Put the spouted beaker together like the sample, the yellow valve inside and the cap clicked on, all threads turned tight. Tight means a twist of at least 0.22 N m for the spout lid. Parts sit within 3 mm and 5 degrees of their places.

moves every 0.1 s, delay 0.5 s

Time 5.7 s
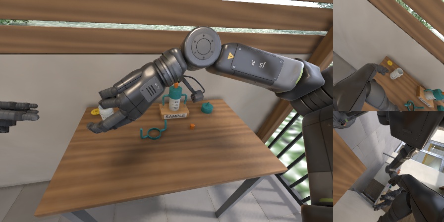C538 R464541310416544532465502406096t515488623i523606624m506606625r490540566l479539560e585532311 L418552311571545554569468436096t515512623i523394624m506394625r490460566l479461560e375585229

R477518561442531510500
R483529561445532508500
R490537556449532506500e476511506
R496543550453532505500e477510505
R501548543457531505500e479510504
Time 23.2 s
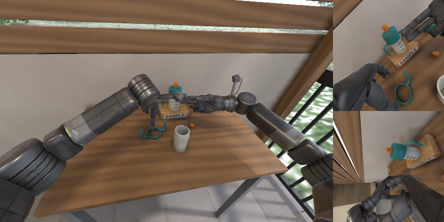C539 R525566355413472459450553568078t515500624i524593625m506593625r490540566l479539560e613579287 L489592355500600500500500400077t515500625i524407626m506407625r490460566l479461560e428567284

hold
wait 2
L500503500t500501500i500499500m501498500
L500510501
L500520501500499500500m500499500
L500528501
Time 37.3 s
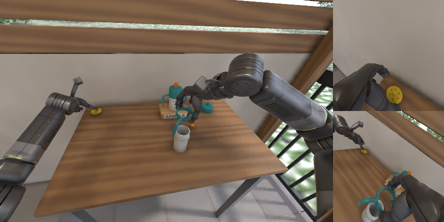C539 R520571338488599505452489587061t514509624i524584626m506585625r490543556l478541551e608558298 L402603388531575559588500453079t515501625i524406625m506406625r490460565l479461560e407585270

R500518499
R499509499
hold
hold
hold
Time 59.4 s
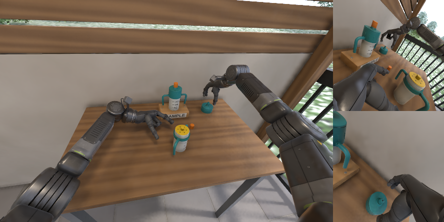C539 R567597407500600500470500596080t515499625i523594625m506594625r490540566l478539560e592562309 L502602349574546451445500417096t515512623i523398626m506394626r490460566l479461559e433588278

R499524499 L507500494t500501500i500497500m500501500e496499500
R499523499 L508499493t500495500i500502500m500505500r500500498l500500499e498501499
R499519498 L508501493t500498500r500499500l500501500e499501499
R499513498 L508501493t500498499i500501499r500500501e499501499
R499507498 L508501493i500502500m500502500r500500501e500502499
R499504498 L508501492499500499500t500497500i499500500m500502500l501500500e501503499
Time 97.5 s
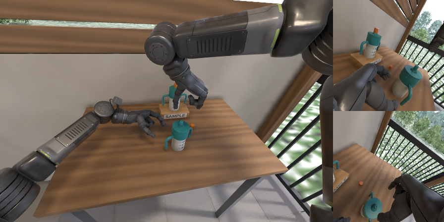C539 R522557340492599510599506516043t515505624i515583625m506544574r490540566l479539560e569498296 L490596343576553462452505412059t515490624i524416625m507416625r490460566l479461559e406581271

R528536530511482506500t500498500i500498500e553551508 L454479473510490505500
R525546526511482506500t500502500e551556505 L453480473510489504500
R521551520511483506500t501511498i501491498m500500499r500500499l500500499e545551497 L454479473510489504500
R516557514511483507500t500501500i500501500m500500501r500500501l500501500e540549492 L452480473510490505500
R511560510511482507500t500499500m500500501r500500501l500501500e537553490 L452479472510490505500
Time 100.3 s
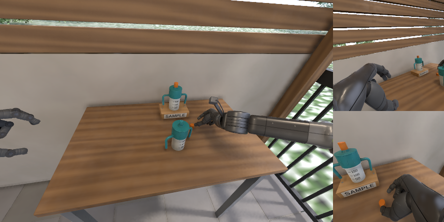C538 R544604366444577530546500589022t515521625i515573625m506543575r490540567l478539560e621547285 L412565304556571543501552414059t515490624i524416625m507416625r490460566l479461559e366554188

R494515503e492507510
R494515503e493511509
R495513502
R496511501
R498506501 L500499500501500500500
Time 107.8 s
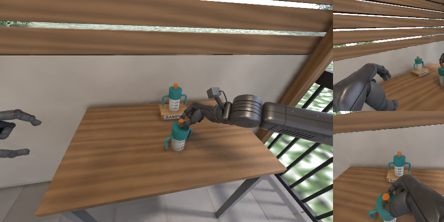C538 R519583341435576498496499600005t517533624i516561625m507545563r490543556l478541551e622546283 L412566305556570544501552415059t515490624i524416625m507416625r490460566l479461559e366554189

R501514500t500529487i505473487
R501517500
R501519500
R500500502499500500500
R499500500498500499500
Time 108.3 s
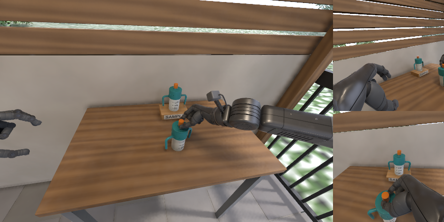C538 R519585341434575498496498600005t519533624i516561625m507545563r490543556l478541551e623547283 L412566305556570544501552415059t515490624i524416625m507416625r490460566l479461559e366554189

R499500501
hold
hold
hold
hold
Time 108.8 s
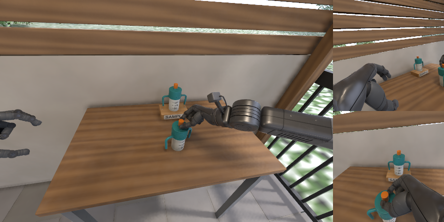C538 R519585341434575499496498600005t520533624i517560624m507545563r490543556l478541551e623547282 L412566304556570543501552415059t515490624i524416625m507416625r490460566l479461559e366554189

R500500500500500500500
hold
hold
hold
R500499500
hold
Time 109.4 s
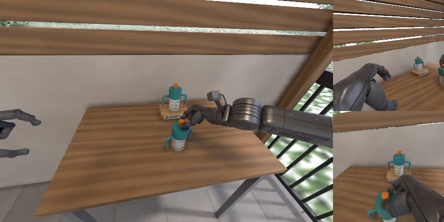C538 R519585341434575498496499600005t519533624i517560624m507545563r490543556l478541551e623547282 L412566304556570544501552415059t515490624i524416625m507416625r490460566l479461559e366554188

Rt502530487
hold
Rt502528488i504474488
Rt500514496i501487496
Rt499500500i501500500
Rt500499500i501501500
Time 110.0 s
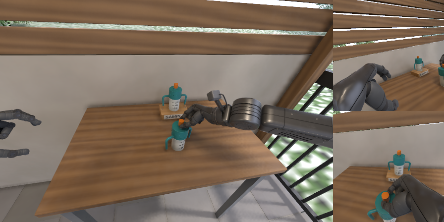C538 R519585341434576498496499600005t519533624i517561625m507545563r490543556l478541551e623547282 L412566304556570544501552415059t515490624i524416625m507416625r490460566l479461559e366554188

Rt500499500i501501500
Rt500499500i500501500
Rt500497500i500503500
Rt498489499i499511500m500499505r500499502l501498502
Rt497488500i499512501m500499506r500498506l500498505
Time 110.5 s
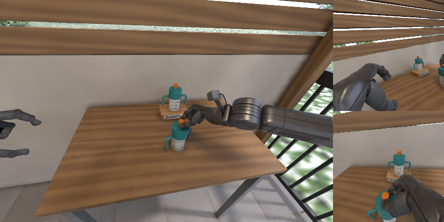C538 R519584341434575498496499600007t519531624i516562625m507545562r490543556l478541551e623547282 L412566304556570544501552415059t515490624i524416625m507416625r490460566l479461559e366554188

Rt497491500i499508500m499501507r500499505
Rm499500506r500499503
Rt499499500m500500505r500500502l500501503
Rt499499500r500500502
R501499499t498500500m500500502r500500502l501500502
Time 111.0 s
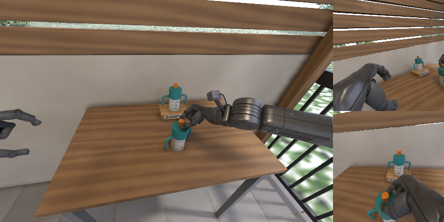C538 R519585341434576498496499600021t517522624i516572625m507544567r490542558l479540553e623547282 L412566304556570544501552415059t515490624i524416625m507416625r490460566l479461559e366554188

R501497499499500499500r500500502l500500501
R502491499r500500502l500500501
R504484499r500500502l500500501
R509478501
R515475502501501500500t501500500r500499501
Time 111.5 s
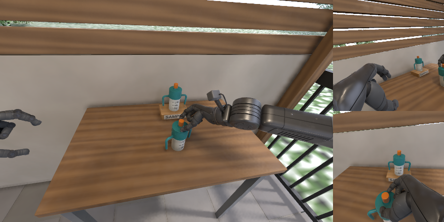C538 R519584341434576498496499600026t516519624i515575625m506544574r490541563l478540558e623547282 L412566304556570544501552415059t515490624i524416625m507416625r490460566l479461559e366554188

R524475505501501501500l501499501
R533476508501501502500
R543479511501501503500
R550482513502502503500
R550485513502502503500
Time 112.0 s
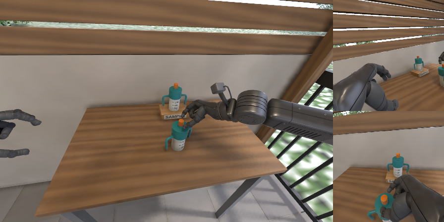C538 R522577341435576498496499600026t514518624i515575625m506544574r490541566l478540559e624547279 L412566304556570544501552415059t515490624i524416625m507416625r490460566l479461559e366554188

R545486512502501503500
R535489509501501502500
R525492506
R514496504500500501500
R505498502
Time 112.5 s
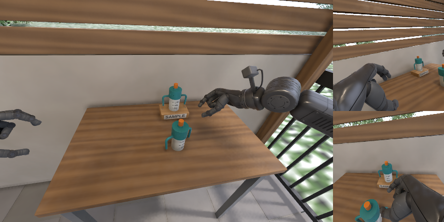C538 R542568346432573502499497600026t515518624i515575625m506544574r490540566l479539560e630553267 L412566304556570544501552415059t515490624i524416625m507416625r490460566l479461559e366554188

hold
hold
hold
hold
hold
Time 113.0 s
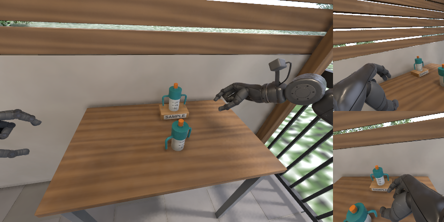C538 R553564349430571503499496600026t515518624i515575625m506544574r490540566l479539560e631555262 L412566304556570544501552415059t515490624i524416625m507416625r490460566l479461559e366554188

R499500500
hold
hold
hold
hold
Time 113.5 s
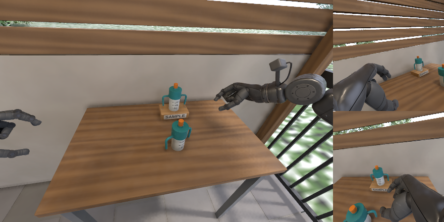C538 R553564349430571503499496600026t515518624i515575625m506544574r490540566l479539560e631555262 L412566304556570544501552415059t515490624i524416625m507416625r490460566l479461559e366554188

hold
hold
hold
hold
hold
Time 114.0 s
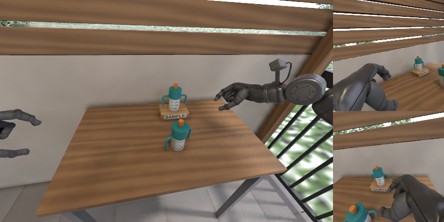C538 R552565349430571502499496600026t515518624i515575625m506544574r490540566l479539560e631555263 L412566304556570544501552415059t515490624i524416625m507416625r490460566l479461559e366554188

done
